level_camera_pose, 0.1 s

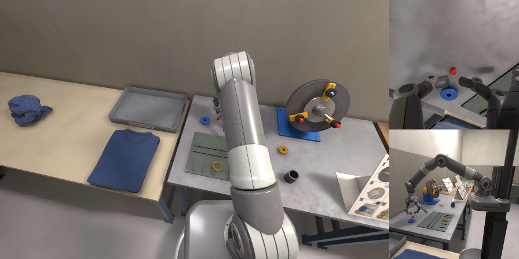R 145 792 685, -13 99 -5, 37 0 -93, 18, tips 0 -22 158, 30 124 157, 0 19 160, -30 124 157. Base. Head 0 54. Camera 1694, 0 81 59, 100 0 0
R536698421487599495537500407018t500500500i500500500m500500500r500500500 B500500500 E500500

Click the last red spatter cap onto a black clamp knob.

R537700421487599495537500407026t500494500m500506500r500499501
